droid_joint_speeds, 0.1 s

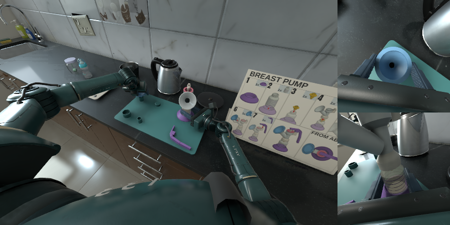R joints 29 -4 -25 60 -90 38 -83, 590 96 54, 48 87 -13, 88 -48 -1, 47. L joints 63 52 -74 77 -130 56 49, 628 383 63, 55 14 -83, 26 -97 1, 77. Torso joints 458. Base. Head 19 46. Camera 106 26 527, 66 23 -72, 33 -95 0

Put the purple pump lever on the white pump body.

[0.00, 0.00, 0.00, 0.00, 0.00, 0.00, 0.00, 0.66, 0.00, 0.00, 0.00, 0.00, 0.00, 0.00, 0.00, 0.34, 0.000, 0.000, 0.000, 0.00, 0.00, 0.00]
